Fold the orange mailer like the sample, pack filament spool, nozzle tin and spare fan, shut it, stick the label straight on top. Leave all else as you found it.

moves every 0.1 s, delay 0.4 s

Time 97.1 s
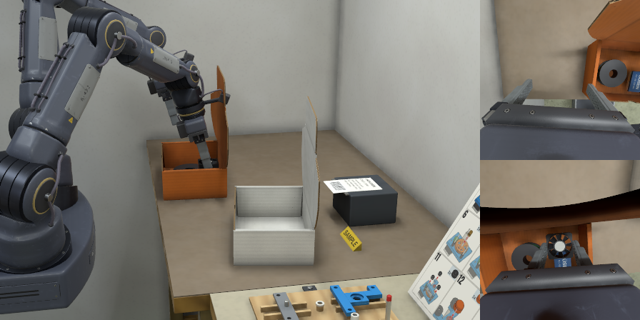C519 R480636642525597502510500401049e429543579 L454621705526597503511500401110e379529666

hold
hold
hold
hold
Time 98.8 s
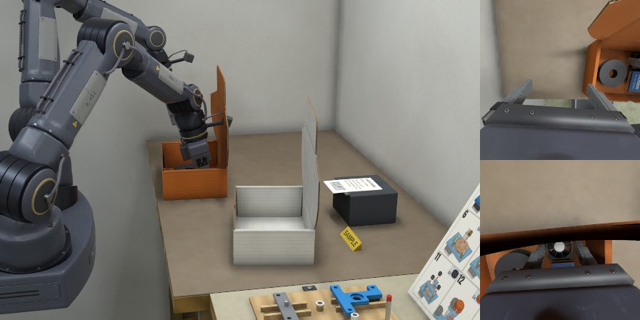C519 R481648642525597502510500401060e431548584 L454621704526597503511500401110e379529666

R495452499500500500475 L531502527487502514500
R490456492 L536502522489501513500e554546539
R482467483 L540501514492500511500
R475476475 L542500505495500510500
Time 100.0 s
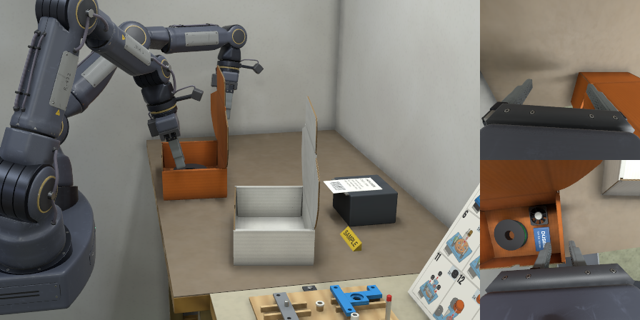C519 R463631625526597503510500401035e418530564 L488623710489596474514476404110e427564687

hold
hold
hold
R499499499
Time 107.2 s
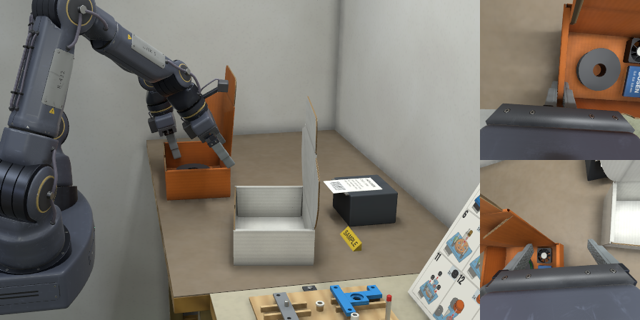C519 R492621625551583523519515403110e418530563 L457642682526596504511501401009e386531670

R502503468502498516500
R509503470502499517500
R508501481502499512500
hold
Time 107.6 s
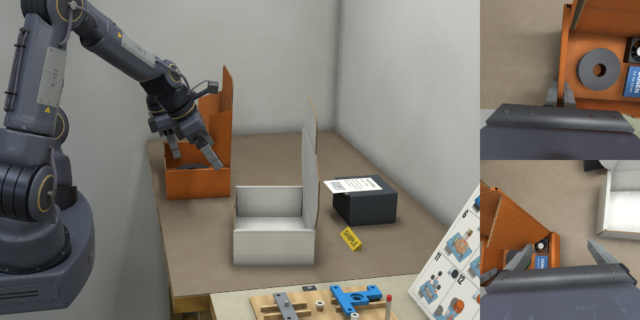C519 R484621620547585524519516403110e415527556 L457642682526596504511501401009e386531670

L499504499
hold
hold
hold
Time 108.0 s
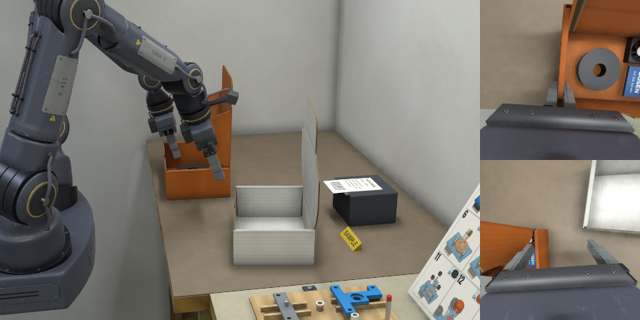C519 R486622608528592527517523404110e426527542 L457642682527596504511501401009e386531670

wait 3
R501492500497494497480
R503483501493486494500
R506474502490479491500
R508468502488474490500
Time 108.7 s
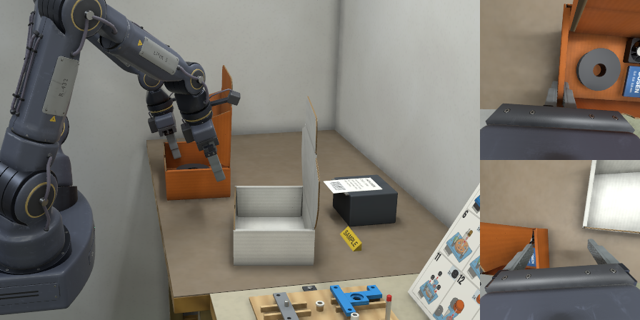C519 R486622608527592527517523404110e426527542 L457642682527596504511501401009e386531670

R509464503486472488500
R508466503486472488500
R506469506485471489500
R504472508485472490500
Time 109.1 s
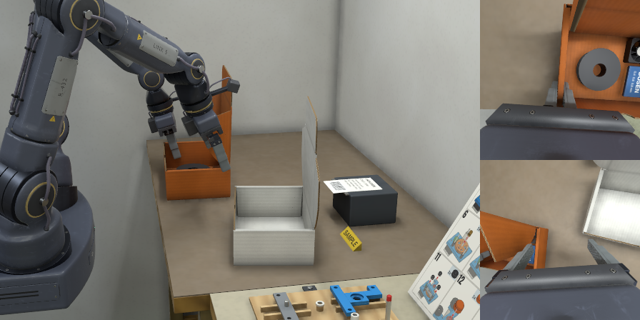C519 R487616609530592524536513407109e425527541 L457642682527596504511501401009e386531670

R502476511483472491500
R500479514482472492500
R498483517482472492500
R497484520482473492500
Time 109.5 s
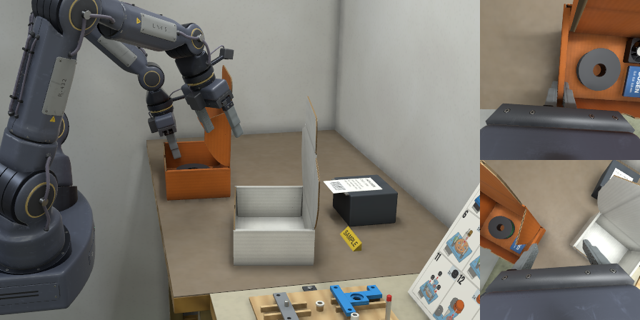C519 R491602611536591519571487430090e425526539 L457642682527596504511501401009e386531670

R496486527482474492500
R496489537483476493470
R496496547490485496500
R495501554496493499500
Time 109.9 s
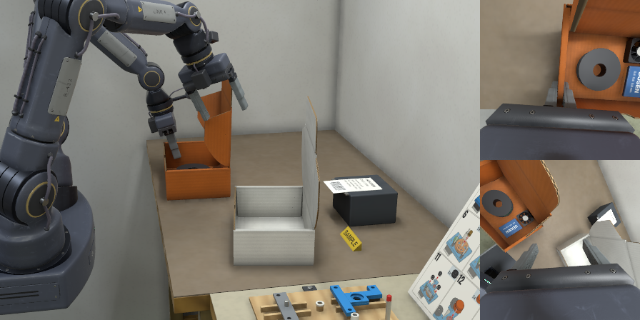C519 R491593617541590512588464470090e426527544 L457642682527596504511501401009e386531670

R496503546
R497502531
R498501515501500499460
R498500505501500499460
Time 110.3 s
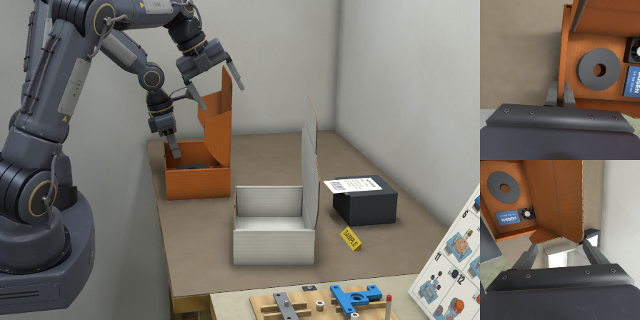C519 R490589632546588506588453509090e428532558 L457642682527596504511501401009e386531670

R499499499501500500460
R500500498500500500464
hold
hold
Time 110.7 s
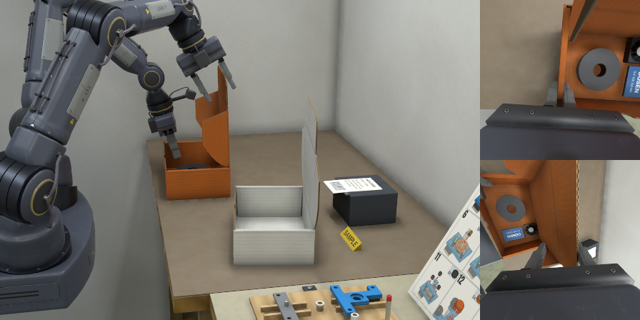C519 R488590647546588505588453511050e430539572 L457642682527596503511500401009e386531670

hold
hold
hold
R507498500501500492500
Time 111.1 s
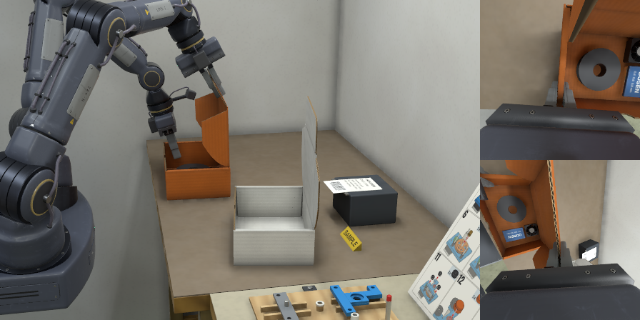C519 R488590647546589505588454511003e430539572 L457642682527596503511500401009e386531670

R516500501502500483500
R523504501503500475500
R527508501504501471500
R531514501504501468500
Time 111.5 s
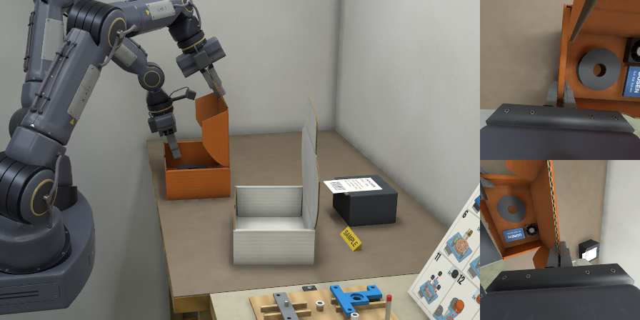C519 R488590647546588506588453511002e430539572 L457642682527596503511500401009e386531670

R532520501503501467500
R530526501503501468500
R527529500502502470500
R523531499502502473500
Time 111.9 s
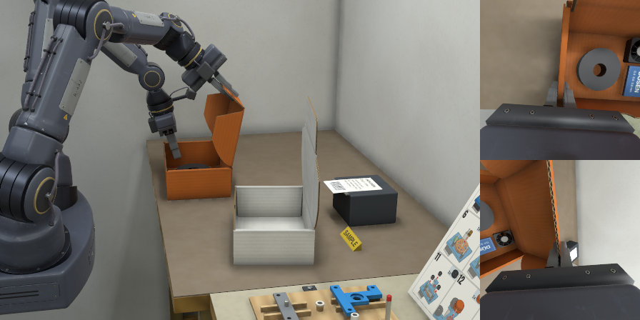C519 R498593648575566510565424508002e424537572 L457642682526596503511500401009e386531670

R519531499502502475500
R512525500502501481500
R507519500501501486500
R502511500501500493500
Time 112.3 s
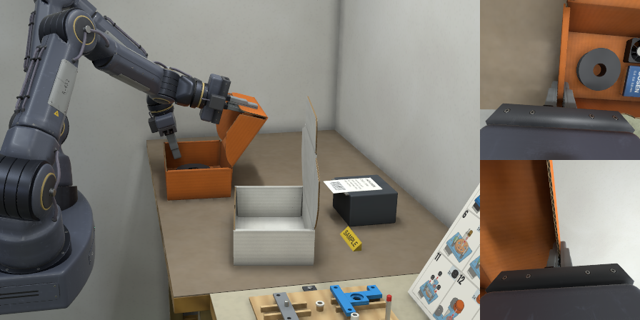C519 R511602650597523513523403502002e412545589 L457642682526596503511500401010e386531670

R498505499500500499528
R492494498499501509500
R485484497498501517540
R478476497498501523540
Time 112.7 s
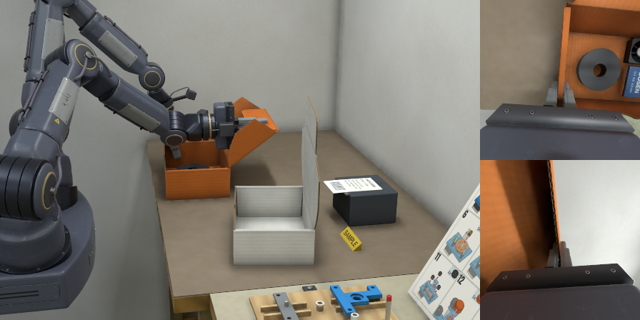C519 R517610650599497512497400500002e408564604 L457642682526596503511500401009e386531670

R475475497497500525540 L499503498499500501526
R475474496497500525540 L499501498
R476478496497500524540 L499499498
R472477496498501523540
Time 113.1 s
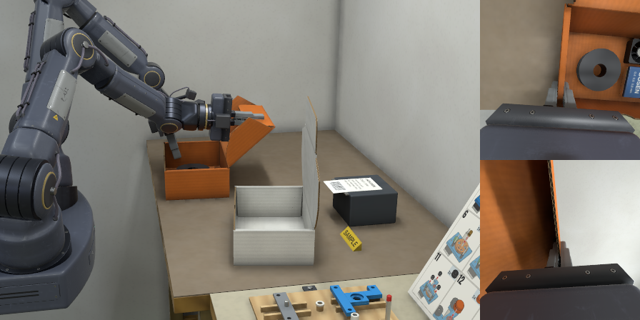C519 R513605650599512512512401502006e408557600 L457642682526596503511501401009e386531670

R469475495498501521540
R469471495498500519539
R473471495498500515500
R484481496499500509500
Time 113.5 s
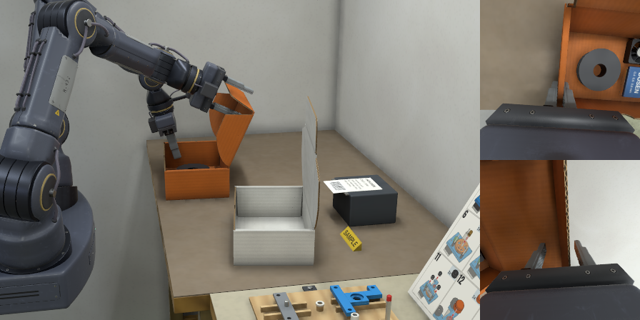C519 R502595649588547511547412506064e414539581 L457642682526596503511500401013e386531670

R494493498
L499499499
hold
R497500498501501500500 L499497499
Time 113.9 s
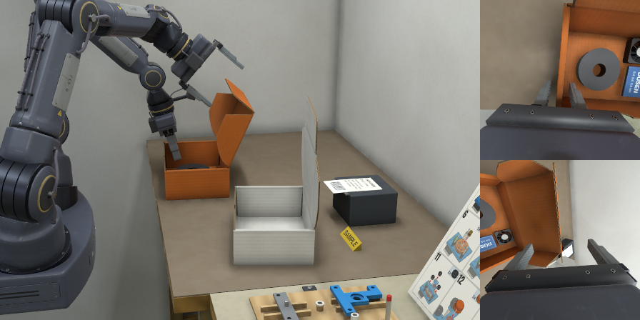C519 R490584647573567509567426508110e417533571 L457642682526597502511500401035e386531670

R488504495505506501500 L501484499
R479507493509510503500 L503473499
R483505494508508502500 L502478499e489497497
R493501497 Le494501505
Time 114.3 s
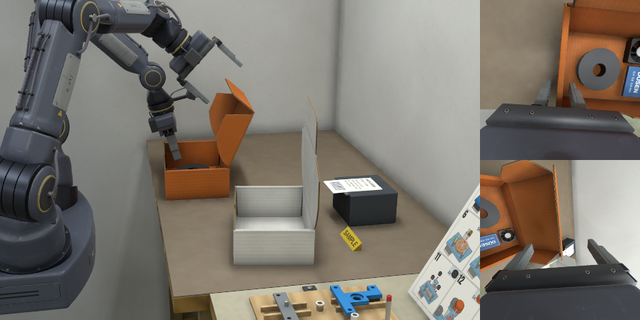C519 R490583647572568509568427508110e418533570 L457642682525597502511500401035e386531670

hold
L500500499e497503506
Le495504508
hold
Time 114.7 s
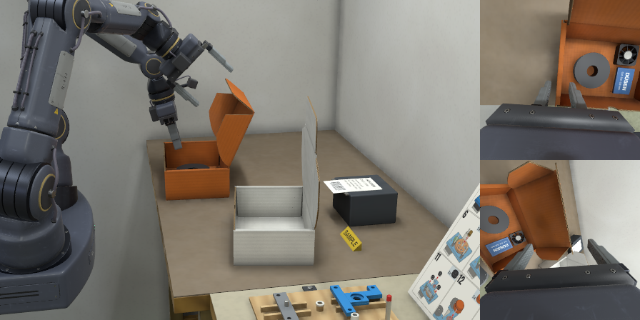C519 R484585645572569508570429494110e414531569 L458634682526597503511500401035e382529667

R488503496505506502500 L504488506500500501465e497503506
R468511490515516505500 L511468517498500503500e499504507
R452516486522524507500 L517458530496500506500
R446518485524527508500 L521459540494501509500
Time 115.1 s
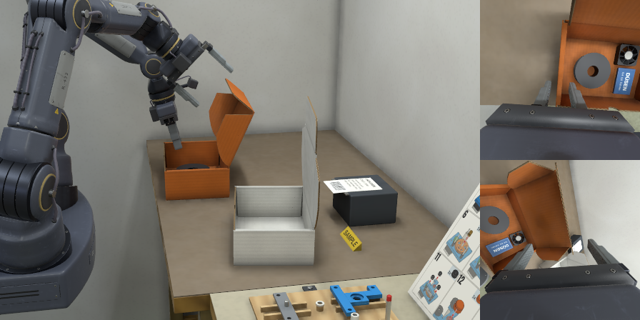C519 R484586646571569508570429494110e414531569 L458634682525597502511500401035e380531670

R451522489523526508500 L529468542494501508500
R457528494523527507500 L539474537496501506500
R464534499523527505500 L549480524498500502500
R469539505524528503500 L560486511500500498500
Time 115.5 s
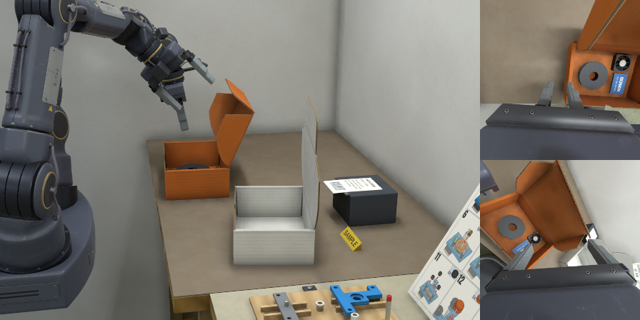C519 R470591642568573507569439461110e408529566 L463621691519598499511496401020e380533674

R473542509523527503500 L565490502501500495500
R479536508519523503500 L566491500502500493500e553531502
R488520504511513502500 L553493499502500494500
R496505500504504500500 L526497498
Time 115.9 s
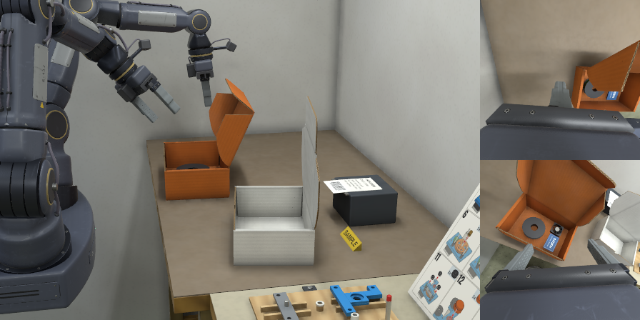C519 R453604640564576507550465420110e398528565 L481611705513599492510491401000e396545687

L506498498
R498499499500500500500
hold
hold
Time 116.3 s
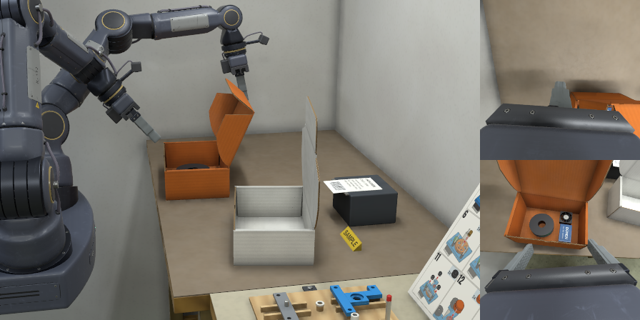C519 R446616643564577507527486405110e390532573 L505608706520598493510491401000e417557689

Re504499500
Re515497499
Re523497497
Re527498497
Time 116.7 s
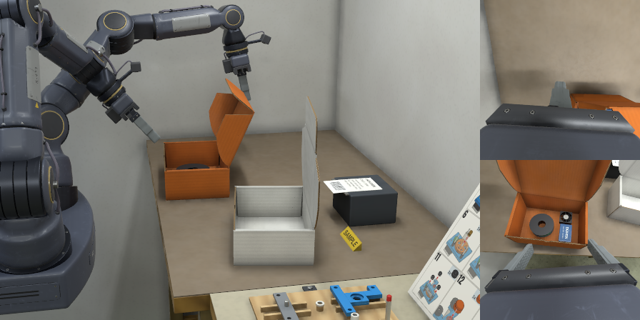C519 R446616643564577507527486405110e390532573 L505608706521598494510492401000e418557688

Re528499497
Re527500498
Re527502498
Re527503499
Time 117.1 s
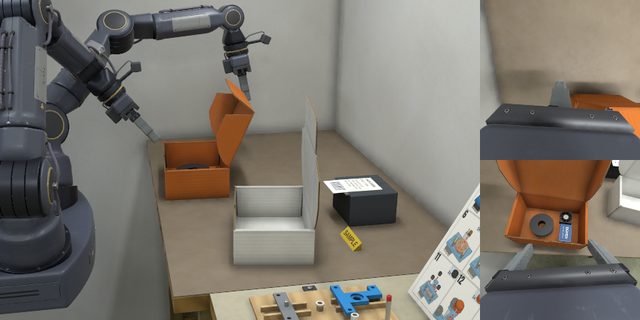C519 R446616643564577507527486405110e395531572 L505608706521598494510492401000e418557688

R499500498500500500460e528505499
R499503498502498500460e522502496 L505498491497501499500
R500507497506496501460 L515496479492502498500
R500512496511493502500 L520496461490503497500
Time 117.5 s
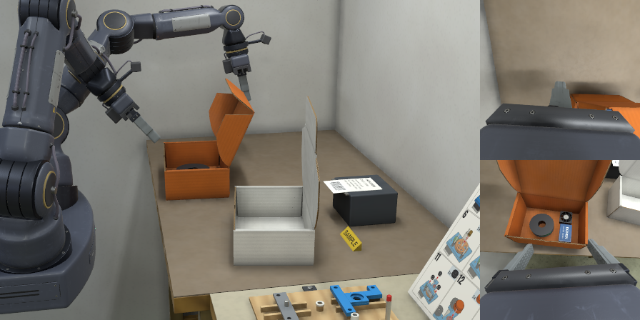C519 R446616643564577507527486405110e407531571 L505608706521598494510492401000e418557688

R500518495514490503500 L518496445492502498500
R499523497515489503500 L511497437495501499500
R498529501516489503500 L507497433e501490489
R497532507514490503460 L504499435e501490488
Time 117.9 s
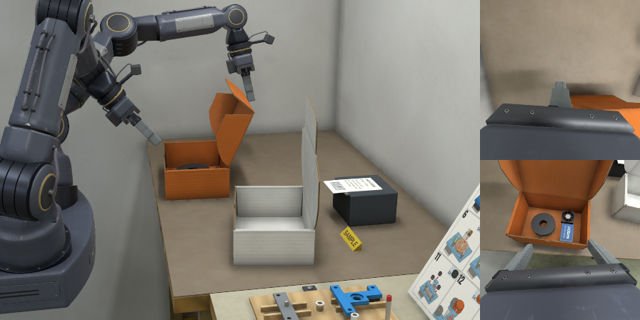C519 R446618643563577514531492405110e416532569 L510607700522596486507484402000e420559688

R498533511510492502460 L503499435e504489485
R503527511507495501460 L497499446e501489488
R508516509504497501460 L489499464
R508505505501499501462 L488499484
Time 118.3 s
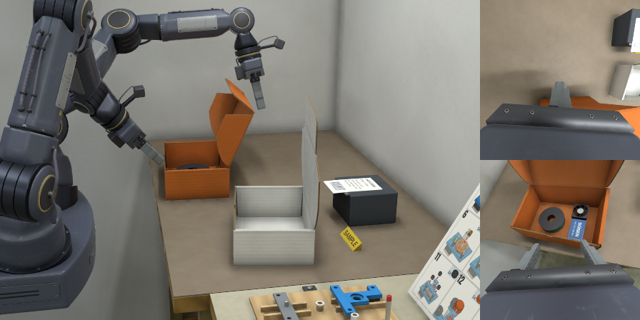C519 R446629643555573540545514412074e416530564 L515607674523595480506478403000e423556684

L493499494
hold
hold
hold
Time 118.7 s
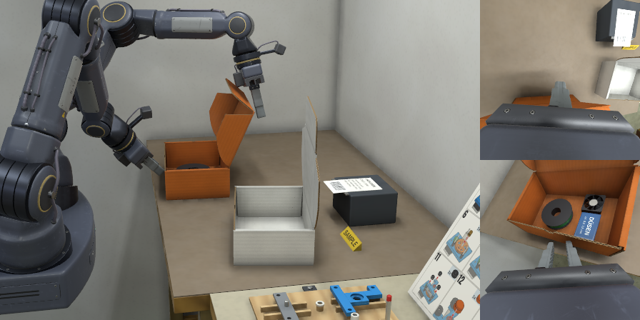C519 R448638647551571550550522417017e418534572 L513607655523595480506478403000e422551679

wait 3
L484495498500500502500
L468491496500500504500
L457490495500500506500
L455493494499500508500
